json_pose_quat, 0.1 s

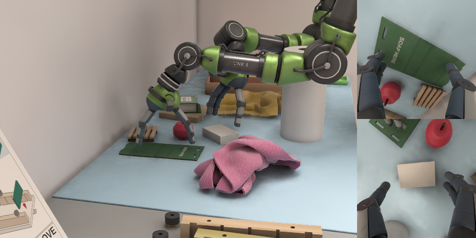R 446 104 69, 22 16 -96, 61 -79 0, 112, tips 0 -66 146, 12 64 147, -12 64 147. L 600 239 37, -2 0 -100, 96 28 -2, 126, tips 0 73 145, 12 -72 147, -12 -72 147. Base. Camera 372 1554 504, 14 -95 -29, -99 -14 -1
{"right": {"position": [0.446, 0.104, 0.069], "rotation": [0.043, -0.937, -0.319, -0.133], "gripper": 0.112, "thumb": [0.000, -0.066, 0.146], "index": [0.012, 0.064, 0.147], "middle": [-0.012, 0.064, 0.147]}, "left": {"position": [0.600, 0.239, 0.037], "rotation": [0.005, -0.599, -0.801, 0.006], "gripper": 0.126, "thumb": [0.000, 0.073, 0.145], "index": [0.012, -0.072, 0.147], "middle": [-0.012, -0.072, 0.147]}, "base": [0.000, 0.000, 0.000]}

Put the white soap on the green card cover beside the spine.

{"right": {"position": [0.452, 0.108, 0.041], "rotation": [0.045, -0.937, -0.320, -0.133], "gripper": 0.104, "thumb": [0.000, -0.059, 0.147], "index": [0.012, 0.058, 0.148], "middle": [-0.012, 0.058, 0.148]}, "left": {"position": [0.599, 0.239, 0.022], "rotation": [0.004, -0.597, -0.802, 0.008], "index": [0.012, -0.072, 0.146], "middle": [-0.012, -0.072, 0.146]}}
